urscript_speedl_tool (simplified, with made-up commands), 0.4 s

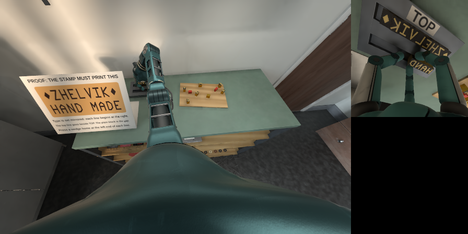R -187 558 542, -1 100 0, 100 1 10, 30, tips 0 -23 153, 20 11 152, -20 12 152. Base. Camera 599, 0 86 51, 100 0 0

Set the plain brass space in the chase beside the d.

speedl(in_tool([0.000, 0.001, -0.030, 0.00, 0.00, 0.00]), a=5)
rq_move(198)
set_thumb([0.000, 0.000, 0.000])
set_index([0.000, 0.000, 0.000])
set_middle([-0.003, 0.001, 0.000])
set_base([0.000, 0.000, 0.000])
